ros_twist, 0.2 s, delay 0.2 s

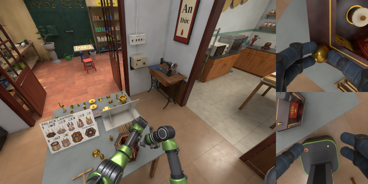R 463 -129 1096, 17 -2 -99, -9 -100 0, 53, tips 0 -36 145, 12 35 146, -12 34 146. L 587 -46 983, -7 -12 -99, 52 84 -14, 14, tips 0 15 144, 12 -16 146, -12 -16 146. Base. Head -6 38. Camera 118 -10 1841, 78 -9 -61, -11 -99 0

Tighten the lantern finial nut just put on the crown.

right_twist: {linear: {x: 0.000, y: 0.000, z: 0.000}, angular: {x: 0.00, y: 0.00, z: 0.00}}
right_gripper: {position: 0.053}
right_thumb: {thumb_x: 0.000, thumb_y: 0.000, thumb_z: 0.000}
right_index: {index_x: 0.000, index_y: 0.000, index_z: 0.000}
right_middle: {middle_x: 0.000, middle_y: 0.000, middle_z: 0.000}
left_twist: {linear: {x: 0.004, y: -0.002, z: 0.025}, angular: {x: -0.01, y: 0.02, z: -0.10}}
left_gripper: {position: 0.000}
left_thumb: {thumb_x: 0.000, thumb_y: 0.000, thumb_z: 0.000}
left_index: {index_x: 0.000, index_y: 0.000, index_z: 0.000}
left_middle: {middle_x: 0.000, middle_y: 0.000, middle_z: 0.000}
cmd_vel: {linear: {x: 0.000, y: 0.000}, angular: {z: 0.00}}
head: {pan: 0.00, tilt: 0.00}
